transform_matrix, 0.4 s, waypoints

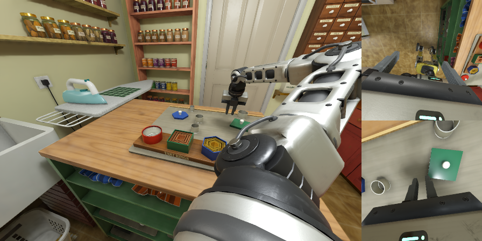R 160 -727 100, 8 -29 -95, -97 -23 -1, 19. L 366 170 456, 0 0 -100, 0 -100 0, 110. Base. Head -59 30. Camera 86 -78 385, 44 -75 -49, -86 -51 0
right matrix: 0.214 -0.974 0.080 0.160 -0.930 -0.228 -0.288 -0.727 0.299 -0.013 -0.954 0.100; gripper: 0.019
left matrix: 1.000 0.002 0.002 0.366 0.002 -1.000 -0.002 0.170 0.002 0.002 -1.000 0.456; gripper: 0.110
base: 0.000 0.000 0.000
head: -1.034 0.517

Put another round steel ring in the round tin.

right matrix: 0.214 -0.972 0.101 0.110 -0.878 -0.236 -0.417 -0.845 0.429 0.000 -0.903 0.085
left matrix: 1.000 0.002 0.002 0.366 0.002 -1.000 -0.001 0.169 0.002 0.001 -1.000 0.456
head: -1.033 0.517
